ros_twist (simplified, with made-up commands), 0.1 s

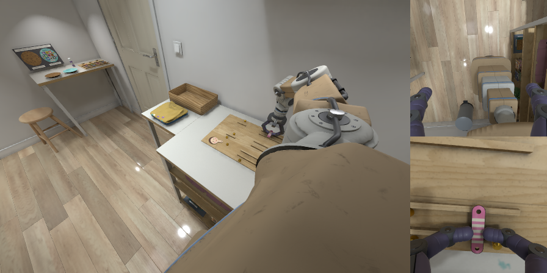R 151 -759 18, 0 0 -100, 100 7 0, 11, tips 0 -15 131, 0 13 131. L 384 142 410, 0 0 -100, 0 -100 0, 126, tips 0 75 146, 0 -74 147. Base. Head -50 45. Camera 71 -66 584, 45 -54 -71, -77 -64 0

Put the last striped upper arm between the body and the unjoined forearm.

right_twist: {linear: {x: -0.053, y: 0.007, z: 0.075}, angular: {x: 0.01, y: 0.01, z: 0.09}}
right_gripper: {position: 0.000}
right_thumb: {thumb_x: 0.000, thumb_y: 0.000, thumb_z: 0.000}
right_index: {index_x: 0.000, index_y: 0.000, index_z: 0.000}
left_twist: {linear: {x: 0.000, y: 0.000, z: 0.000}, angular: {x: 0.00, y: 0.00, z: 0.00}}
left_gripper: {position: 0.126}
left_thumb: {thumb_x: 0.000, thumb_y: 0.000, thumb_z: 0.000}
left_index: {index_x: 0.000, index_y: 0.000, index_z: 0.000}
cmd_vel: {linear: {x: 0.000, y: 0.000}, angular: {z: 0.00}}
head: {pan: 0.00, tilt: 0.00}
